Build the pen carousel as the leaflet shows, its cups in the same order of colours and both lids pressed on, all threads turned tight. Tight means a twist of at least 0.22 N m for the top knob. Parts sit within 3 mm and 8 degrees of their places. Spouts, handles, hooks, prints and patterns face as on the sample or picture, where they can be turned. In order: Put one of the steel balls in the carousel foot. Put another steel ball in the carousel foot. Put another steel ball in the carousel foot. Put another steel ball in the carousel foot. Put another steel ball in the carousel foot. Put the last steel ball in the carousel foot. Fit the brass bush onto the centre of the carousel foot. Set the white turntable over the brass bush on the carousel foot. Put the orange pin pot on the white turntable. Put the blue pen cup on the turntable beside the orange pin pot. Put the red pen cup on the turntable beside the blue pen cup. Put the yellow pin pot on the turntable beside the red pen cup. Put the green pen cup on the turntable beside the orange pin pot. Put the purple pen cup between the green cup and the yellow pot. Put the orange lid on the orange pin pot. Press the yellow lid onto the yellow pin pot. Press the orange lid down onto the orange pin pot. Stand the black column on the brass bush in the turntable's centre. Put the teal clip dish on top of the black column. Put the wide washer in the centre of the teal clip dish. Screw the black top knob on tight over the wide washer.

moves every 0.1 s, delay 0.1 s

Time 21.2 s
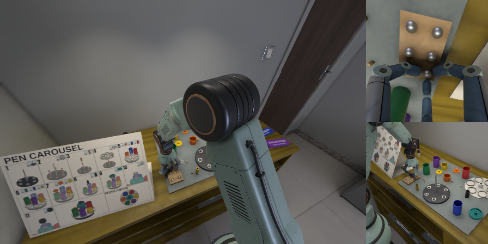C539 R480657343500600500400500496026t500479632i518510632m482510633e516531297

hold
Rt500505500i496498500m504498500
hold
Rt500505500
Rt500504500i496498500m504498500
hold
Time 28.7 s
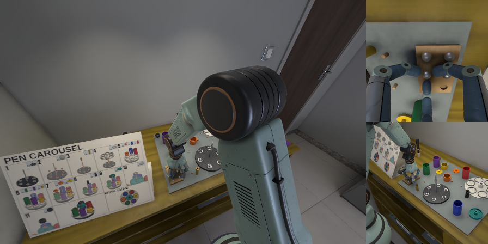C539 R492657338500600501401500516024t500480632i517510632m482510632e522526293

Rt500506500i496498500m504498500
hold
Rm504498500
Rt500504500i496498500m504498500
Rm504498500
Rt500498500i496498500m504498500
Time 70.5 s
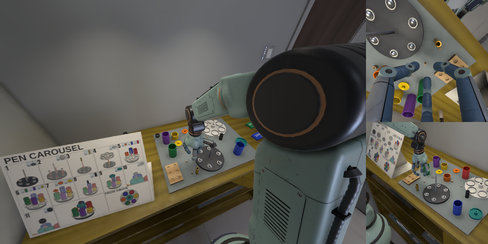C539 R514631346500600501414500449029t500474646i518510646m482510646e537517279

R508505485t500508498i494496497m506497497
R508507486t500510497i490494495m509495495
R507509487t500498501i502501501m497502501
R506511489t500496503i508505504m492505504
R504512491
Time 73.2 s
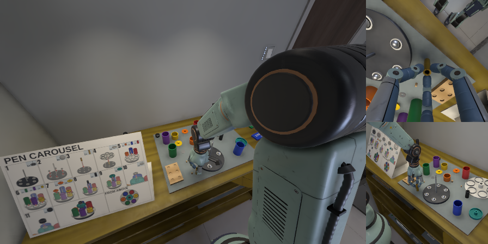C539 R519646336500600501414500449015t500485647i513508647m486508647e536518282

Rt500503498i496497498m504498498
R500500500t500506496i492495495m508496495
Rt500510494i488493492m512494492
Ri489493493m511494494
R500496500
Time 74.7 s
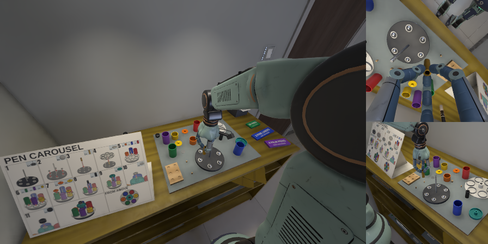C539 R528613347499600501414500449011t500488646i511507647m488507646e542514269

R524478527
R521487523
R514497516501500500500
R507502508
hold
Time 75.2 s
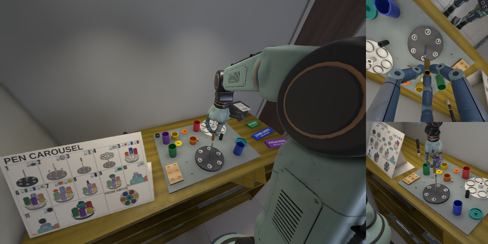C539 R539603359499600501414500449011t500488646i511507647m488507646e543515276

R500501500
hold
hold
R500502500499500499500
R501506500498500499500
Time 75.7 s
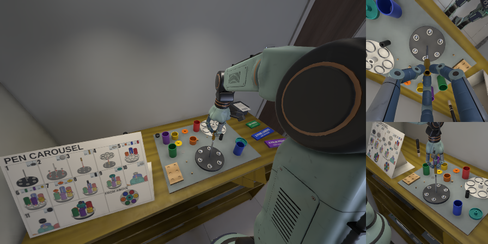C539 R540604360499600502414500449011t500488646i511507647m488507646e543516277

R501510500
R500513500
R500518500
R500524500
R500531500
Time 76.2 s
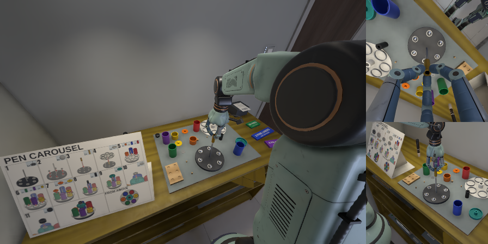C539 R540610360500600500414500449011t500488646i511507647m488507646e543517280

R500536500
R500537500
R500535500
R500532500
R500528500
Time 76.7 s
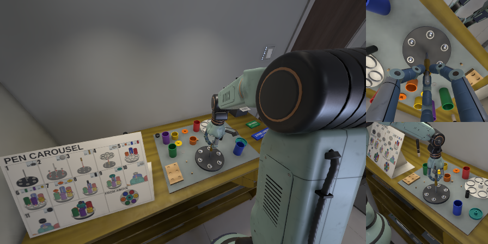C539 R540629360500600500414500449011t500488647i511507647m487507646e542520288

R500524500
R500520500
R500515500
R500511499
R500505500
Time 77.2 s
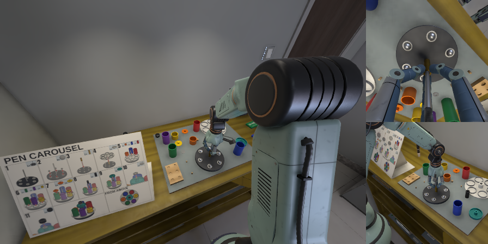C539 R540641360500600500414500449011t500488647i511507647m487507646e542523294

R500501500
hold
hold
Rt500506497i492495495m508495496
Rt500502499i497498499m503498499
Rt500499500i501501500m499501500
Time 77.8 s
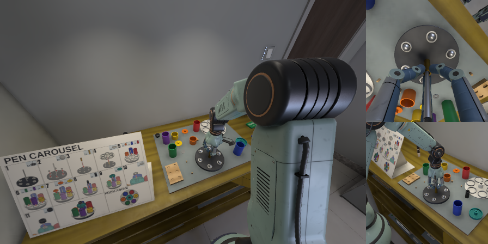C539 R540643360500600500414500449011t500487647i512507647m487507646e542523295

Rt500497500i503502500m497502500
Rt500495500i504502500m496503500
Rt500485500i513507500m487507500
Rt500487500i511506500m490505500
hold
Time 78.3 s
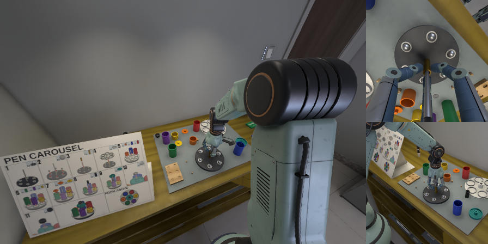C539 R540642360500600500414500449032t500476647i520512647m479512647e542523295

Rm498501500
hold
R500499500
R500491500
R500480500
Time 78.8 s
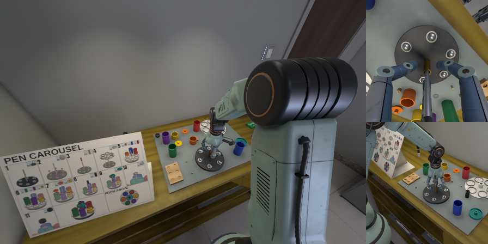C539 R540642360500600500414500449042t500471647i525515647m475514647e542523295

R500464500
R500452500
R500445501
R501448503
R504464515500501500500
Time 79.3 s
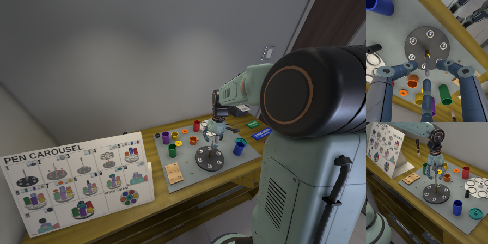C539 R540616361500600500414500449042t500471647i525515647m475514647e542517282

R508483529
R511502541501501500500
R512514548502501500500
R513519550502502500500
R513520549502502500500
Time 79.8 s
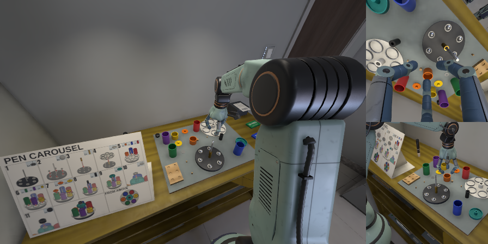C539 R545615379500600502413501451042t500471647i525515647m475514647e544523294

R513521549503501500500
R513523550503501500500
R513523549503502500500
R512524549503502500500
R512525548503502500500
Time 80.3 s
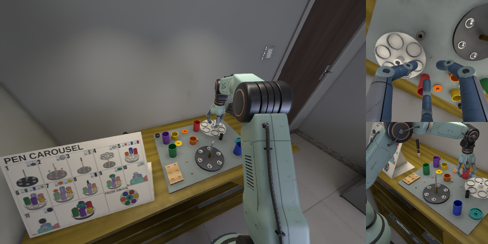C539 R553626406500600505411502454042t500471647i525515647m475514647e547540317

R512526547503501500500
R511526543503501500500
R510526537503501500500
R507522526
R503516515502501500500
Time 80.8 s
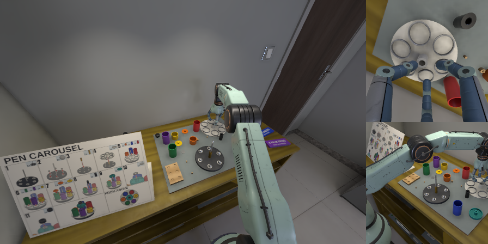C539 R559640428500600508410504456042t500471647i525515647m475514647e551567336

R501508506
hold
hold
hold
R500505500
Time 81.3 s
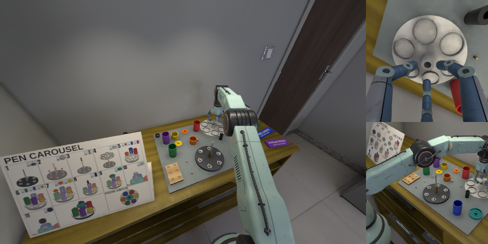C539 R559643431500600510410504457042t500471647i525515647m475514647e552574338

R500510500500500499500
R500512501
R500512501
R500511500
R500508500
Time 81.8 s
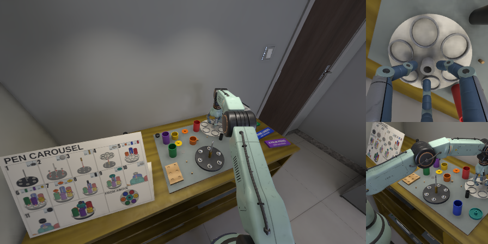C539 R559648431501600509410505457042t500471647i525515647m475514647e552575339

R500505500
hold
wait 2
Rt500505500i495497500m504498500
hold
Rt500505500i495497500m504498500
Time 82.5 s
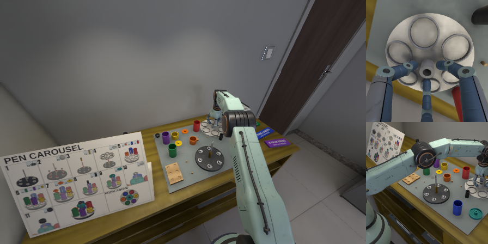C539 R559650431501600510410505457040t500472647i524514647m476514647e552576339

Rt500505500i495497500m504498500
Rt500505500i495497500m504498500
Rt500505500i495497500m504498500
Rt500502499i497498499m502499499
Rt500508496i489493494m510494495
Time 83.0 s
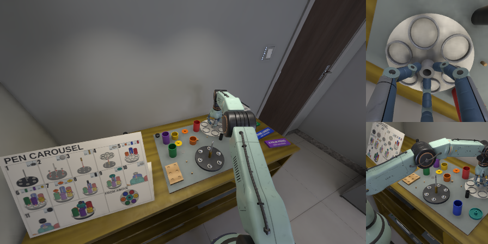C539 R559650431501600510410505457027t500479647i518511648m481511647e552576339

Rt500516492i480488488m519489489
Rt500520490i475486484m524486485
R500494500
R500486500t500516492i479488488m520489489
R500472499t500513494i483490490m516491491
R499457497
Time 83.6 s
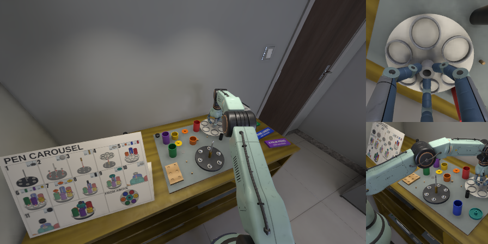C539 R559646431501600510410505457024t500480646i517510646m482510646e552574338

R497450490500501500500t500515493i481488489m519490490
R495450480t500517492i479487487m521488488
R492456471500502500500t500518491i477485485m524487486
R490462464500503500500
R489467459500504500500
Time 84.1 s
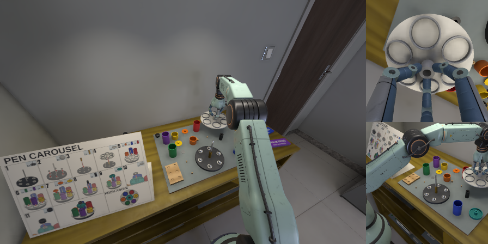C539 R557623423501599510409505458024t500481646i517510646m482510646e550557330

R488471455499504500500m523487486
R487476453499503500500
R487480452499503500500
R487483451499504500500
R486485450499505501500
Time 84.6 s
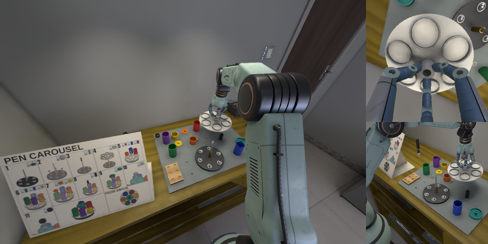C539 R551609399502599510407506464024t500481646i517510646m482510646e546531307

R486488449500504501500
R486492448500504500500
R486497450499504500500
R487503453499504500500
R491507464499503500500
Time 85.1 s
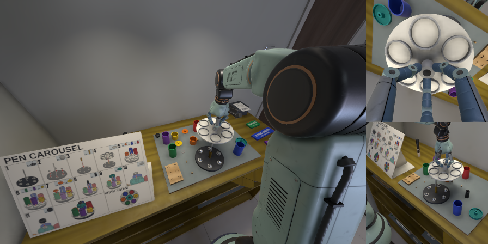C539 R543604371502599511404505472024t500481646i517510646m482510646e543517282

R494510479
R497509491
R499505498
hold
hold
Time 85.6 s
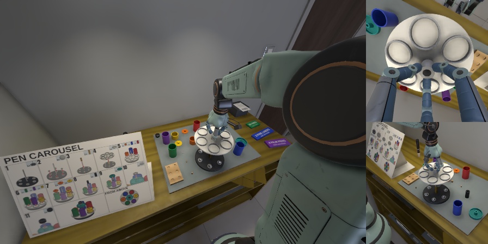C539 R540608360503599510403505475024t500481646i517510646m482510646e542515273

hold
R500502500498499500500
R500505500497498500500
R500509500498498500500
R500511500
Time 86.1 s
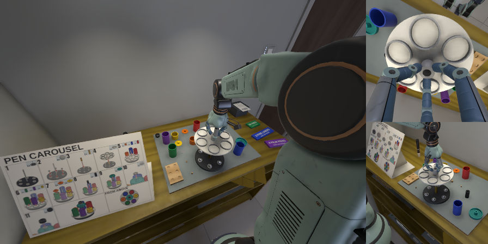C539 R540610360502600508404504473024t500481646i517510646m482510646e542515275

R500514499
R500518500
R500522500
R500524500
R500524500
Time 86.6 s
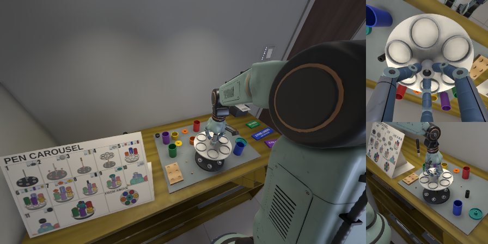C539 R540620360502600507404504472024t500481646i517510646m482510646e542516279

R500522500
R500518500
R500515500
R500512500
R500509500
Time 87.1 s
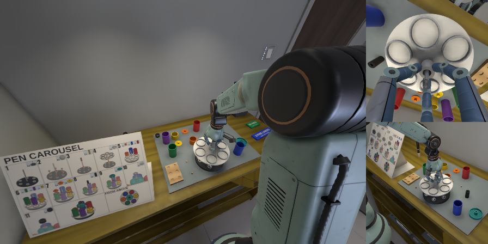C539 R540630360502600507404504472024t500481646i517510646m482510646e542518285

R500504499
hold
hold
hold
R500502500
R500504500
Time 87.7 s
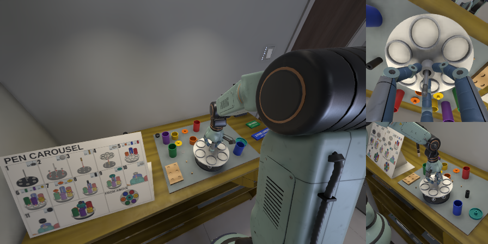C539 R540632360502600507404504472024t500481646i517510646m482510646e542519286

R500508500
R500512500
R500515500
R500517500
R500515500
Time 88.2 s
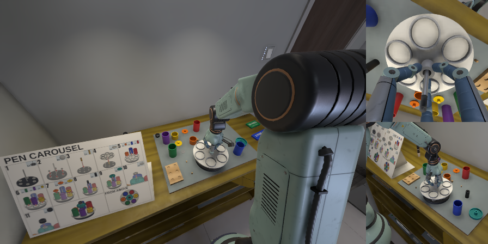C539 R540637360502600507404504472024t500481646i517510646m482510646e541520289

R500511500
R500506500
hold
hold
hold
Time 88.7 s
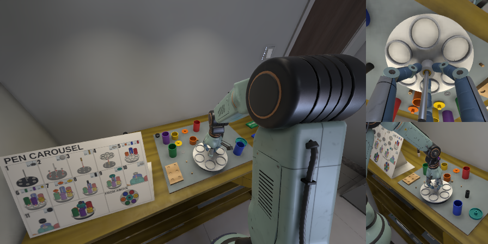C539 R540643360502600507404504472024t500481646i517510646m482510646e541522292

Rt500510496i488492494m512493495
Rt500501500i499500500m501500500
Rt500498500i502501500m498501500
Rt500496500i503502500m497502500
Rt500490499i509505499m491505499
Rt500484500i514508500m486508500
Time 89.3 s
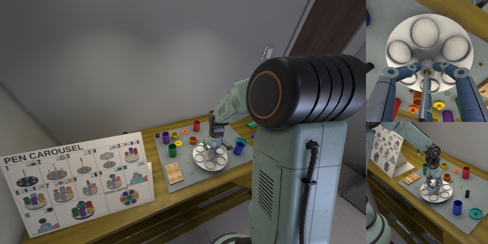C539 R540643360502600508404504472029t500478647i519511647m480512646e541522292

Rt500488500m490506500
Ri507503500
hold
hold
R500495500
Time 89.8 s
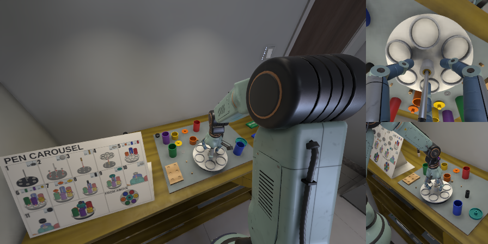C539 R540643360502600508404504472058t500463646i533518647m468519646e541522292

R500487500
R500473500
R500459500
R500450500
R500447501
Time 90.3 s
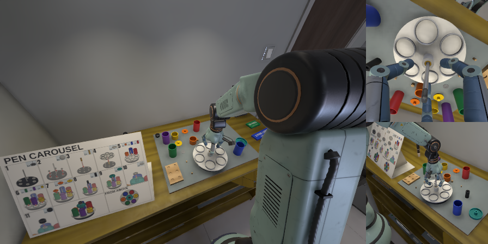C539 R540631360502600508404504472059t500463646i533518647m468519646e542519285

R496454507499502500500
R488469518498505500500
R479488529498509501500
R474508537498511501500
R473523538498511501500
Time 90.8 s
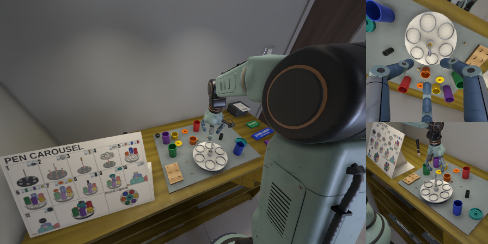C539 R535611367502600506402503480059t500463646i533518647m468519646e541518283

R474530536498511501500
R476533533499511502500
R477537532499511502500
R481539527499509502500
R485541520500506501500
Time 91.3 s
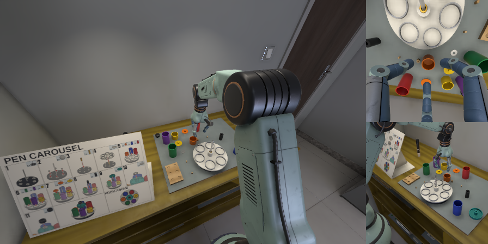C539 R522627386501600501400501500059t500463646i533518647m468519646e535532307

R491536512500504501500
R496525505
R500514501
R501506500501500500500
R500501500
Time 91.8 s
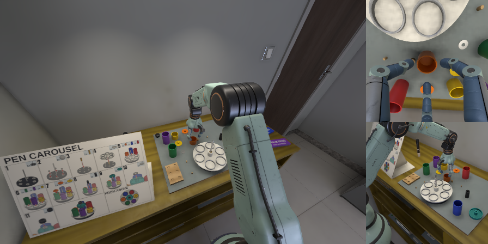C539 R517643392500600500400500507059t500463646i533518647m468519646e532541317

hold
hold
R501505500
R501510500
R500512500
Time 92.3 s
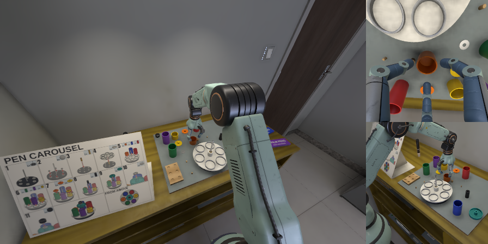C539 R517644392500600501400500507059t500463646i533518647m468519646e532542317

R500512500
R500511500
R500508500
hold
R500501499
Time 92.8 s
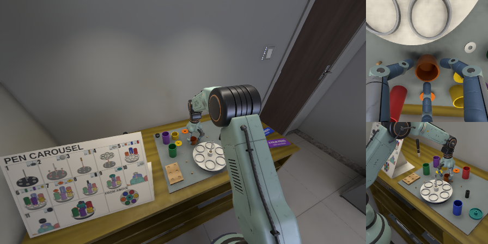C539 R517649392500600501400500507059t500463646i533518647m468519646e532543319

hold
R500500500
Rt500505500i495498500m504498500
hold
Rt500505500i495498500m504498500
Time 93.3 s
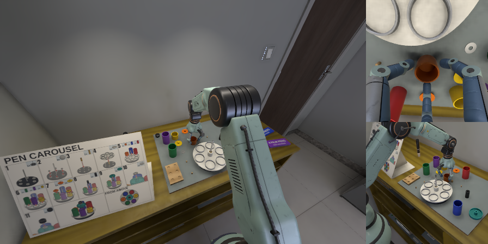C539 R517650392500600501400500507054t500465646i531517647m469518646e532543319

Rt500505500i495497500m504498500
Rt500505500i495497500m504498500
Rt500500501i499500500m504498500
Rt500503499i496497498m503498499
Rt500507497i490494496m508495497
Rt500512496i485491494m513492495
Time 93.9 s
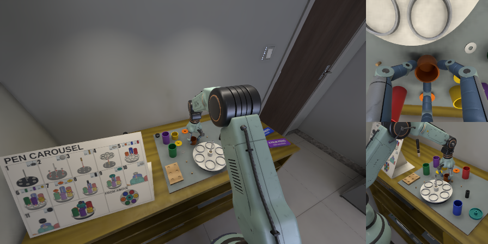C539 R517650392500600501400500507046t500469647i527516647m473516647e532543319

Rt500511496
R500499500
R499491499m513493495
R496482495
R490474483
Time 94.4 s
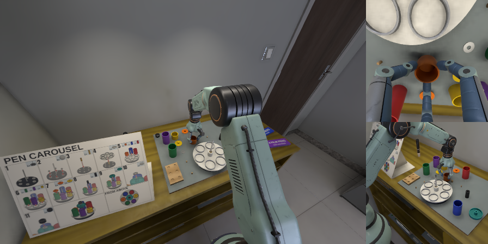C539 R517647392500600501400500507043t500471646i525515646m474515646e532543318

R486469471
R488471461
R496479454500500500500
R506487452
R516492453
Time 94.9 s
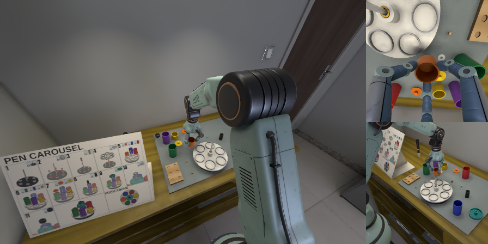C539 R513634373500600502400500507043t500471646i526515646m474515646e532529302

R524499458
R526504465
R520508478
R511509489
R504507496
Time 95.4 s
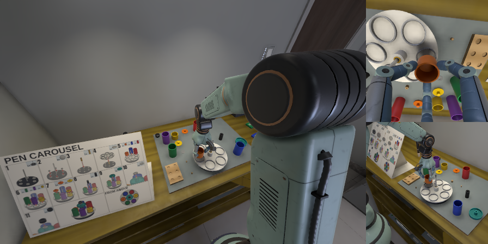C539 R523635355500600502400499507043t500471646i526515646m474515646e537520287

hold
hold
hold
R500502500
R500505500i487491495
R500508500
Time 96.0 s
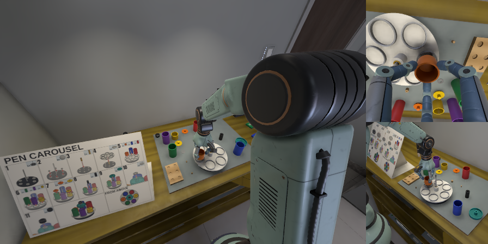C539 R524637354500600501400500507043t500471646i526515646m474515646e537520288

R500509500
R500508500
R500506500
R500504500
hold
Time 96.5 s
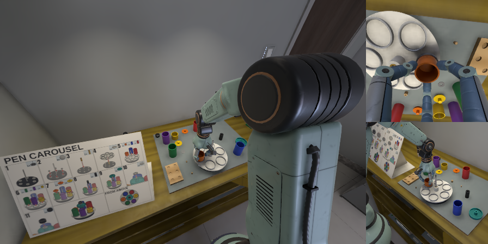C539 R524641354500600501400500507043t500471646i526515646m474515646e537521290

hold
hold
hold
Rt500505498i493495498m506496498
Rt500499500i499500500m501500500
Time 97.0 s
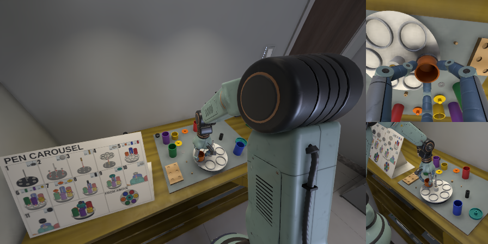C539 R524641354500600501400500507043t500471646i526515646m474515646e537521290

Rt500498500i502501500m498501500
Rt500496500i503502500m497502500
Rt500494500i506503500m494503500
Ri505503500m495503500
Ri503502500m497502500
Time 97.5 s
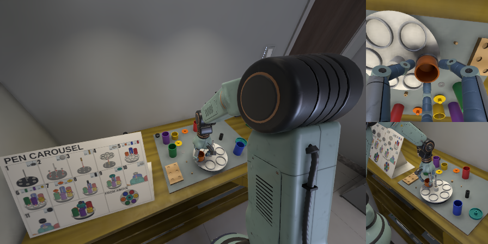C539 R524641354500600501400500507057t500464646i531518647m468518646e537521290

hold
R500495500
R500487500
R500473500
R500458500
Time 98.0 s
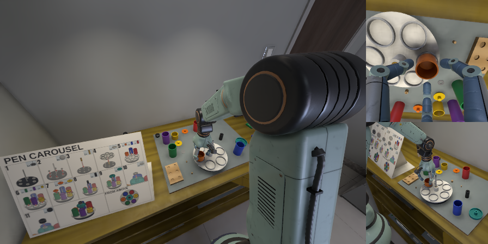C539 R524637354500600501400500507059t500463646i532519647m468519646e537521289

R503449501
R509449502
R519455505
R531463509
R541478512
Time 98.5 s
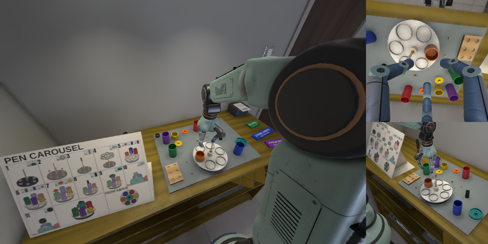C539 R530612356500600502400500507059t500463646i532519647m468519646e541516277

R548492514
R550505514
R550513513
R548519513
R547523512
